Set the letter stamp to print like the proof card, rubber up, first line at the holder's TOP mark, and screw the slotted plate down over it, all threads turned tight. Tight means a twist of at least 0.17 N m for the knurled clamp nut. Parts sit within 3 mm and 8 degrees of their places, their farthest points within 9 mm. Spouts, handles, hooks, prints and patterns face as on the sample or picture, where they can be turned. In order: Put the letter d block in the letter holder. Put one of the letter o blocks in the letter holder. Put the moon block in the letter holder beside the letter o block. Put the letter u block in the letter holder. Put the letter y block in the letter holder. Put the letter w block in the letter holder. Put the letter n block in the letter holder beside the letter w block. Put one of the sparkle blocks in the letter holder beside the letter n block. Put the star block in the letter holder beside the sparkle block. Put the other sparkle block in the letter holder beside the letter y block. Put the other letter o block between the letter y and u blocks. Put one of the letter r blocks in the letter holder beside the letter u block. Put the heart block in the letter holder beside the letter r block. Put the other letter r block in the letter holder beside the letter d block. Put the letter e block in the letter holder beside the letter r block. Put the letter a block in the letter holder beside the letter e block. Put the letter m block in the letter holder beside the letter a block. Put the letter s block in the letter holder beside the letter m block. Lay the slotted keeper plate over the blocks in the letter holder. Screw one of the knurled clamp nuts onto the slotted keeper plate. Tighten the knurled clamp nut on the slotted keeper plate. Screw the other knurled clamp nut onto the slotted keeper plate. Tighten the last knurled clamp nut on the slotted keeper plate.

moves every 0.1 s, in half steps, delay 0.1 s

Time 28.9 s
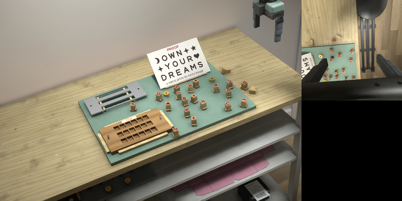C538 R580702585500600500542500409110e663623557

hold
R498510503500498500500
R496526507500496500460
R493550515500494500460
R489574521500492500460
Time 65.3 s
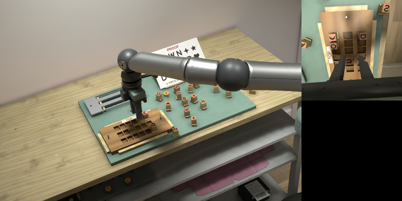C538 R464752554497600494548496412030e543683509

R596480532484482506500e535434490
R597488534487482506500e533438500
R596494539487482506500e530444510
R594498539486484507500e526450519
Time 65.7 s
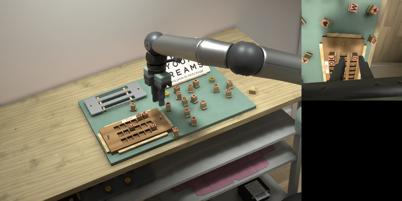C538 R485748562493598482560489421030e550669509

R593502541487484508500e522454529
R594506542487482508500e519460536
R594508542486482510500e515466543
R591510543486484510500e511472550
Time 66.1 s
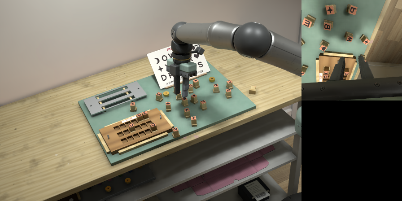C538 R506749571489595470571486431030e555660517

R590512544486484510500e509476556
R590518544488484511500e506482564
R590520544488484511500e504488567
R589520546488484511500e500496574
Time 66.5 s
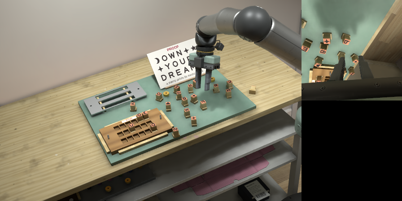C538 R526752581485590459580486441030e556656530

R588522548487484513500e498504580
R587524549489484514500e498512584
R585528548489486514500e499518590
R584530547489486514500
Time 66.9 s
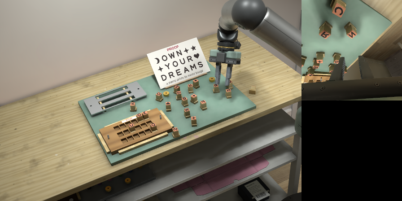C538 R545757592482584449587490452030e556658549

R581532548489486514500e527510608
R572530544490488512500e562486617
R562526540491490511500e595468619
R557524537493490510500e609470614
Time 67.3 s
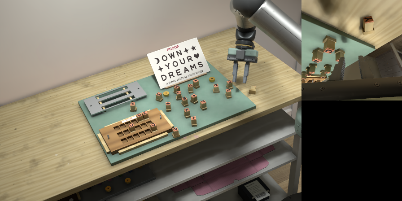C538 R562764602479577440592495462030e568656575

R556524539496492509500e607486600
R553524537497494508500e590500582
R539520528e559508555
R524514518499500502500e531508530
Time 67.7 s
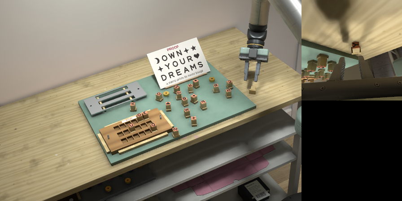C538 R574769610478573436594500467030e587655593

R510508507e511506512
Re503502502
R500500500
hold
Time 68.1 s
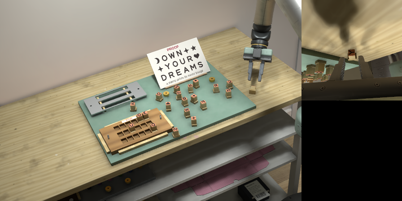C538 R575771611477573435594500467030e588656595

R499502497
R495512485
R491522477e499504504
R491526477e503504507
